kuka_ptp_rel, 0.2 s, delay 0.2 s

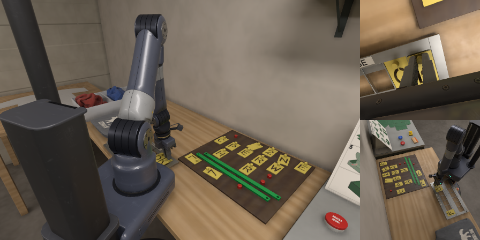R joints -10 42 129 -61 6 96, 329 31 38, 12 -7 -99, -42 -91 1, 11. Torso joints 549. Base. Camera -352 -372 625, 80 40 -45, 44 -90 -1

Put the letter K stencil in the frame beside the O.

PTP_REL {A1 0.98, A2 0.23, A3 -0.10, A4 1.97, A5 -0.48, A6 -2.85}
GRIP(6.9)
